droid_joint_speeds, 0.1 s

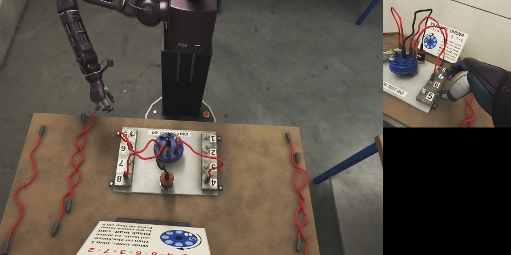R joints 50 109 -88 130 37 -2 70, 335 -311 1032, 16 44 -89, 98 0 17, 33, tips 12 17 104, 20 62 106, 5 62 105, -8 34 56, -18 33 50. Torso joints 771. Base. Camera 931 -61 2069, -44 7 -90, -1 100 8

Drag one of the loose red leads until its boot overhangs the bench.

[0.02, 0.00, -0.01, 0.02, 0.00, -0.03, 0.00, 0.59, 0.000, 0.000, 0.000, 0.000, 0.000, 0.000, 0.000, 0.000, 0.000, 0.000, 0.000, 0.000, 0.000, 0.000, 0.000, 0.000, -0.040, 0.148, 0.00]
